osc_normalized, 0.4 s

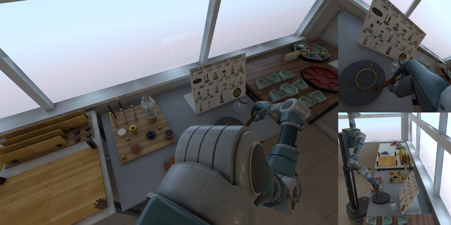R -88 -679 167, 2 -1 -100, 58 -82 2, 9, tips 16 31 125, 15 65 126, 6 45 69, -10 42 62, -21 41 56. Base. Head -61 53. Camera 83 -71 804, 29 -53 -80, -88 -48 0

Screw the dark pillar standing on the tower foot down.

[0.000, 0.000, 0.000, 0.000, 0.000, 0.000, 0.88, -0.099, 0.036, -0.001, 0.086, -0.033, -0.002, 0.000, 0.000, 0.000, 0.000, 0.000, 0.000, 0.000, 0.000, 0.000, 0.000, 0.000, 0.000, 0.000, 0.000]
